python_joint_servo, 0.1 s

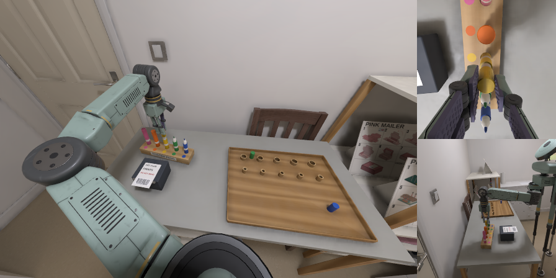R joints -70 103 82 77 79 100 90, 732 299 170, 0 0 -100, 99 -16 0, 20. Torso joints 605. Base. Camera 239 11 581, 73 10 -67, 13 -99 0
arm.servo_j([-1.227, 1.789, 1.437, 1.348, 1.385, 1.745, 1.577])
arm.gripper.move(0.020)
torso.move(0.605)
base.move(0.000, 0.000, 0.000)

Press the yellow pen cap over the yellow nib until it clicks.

arm.servo_j([-1.235, 1.765, 1.453, 1.370, 1.402, 1.720, 1.569])
arm.gripper.move(0.010)
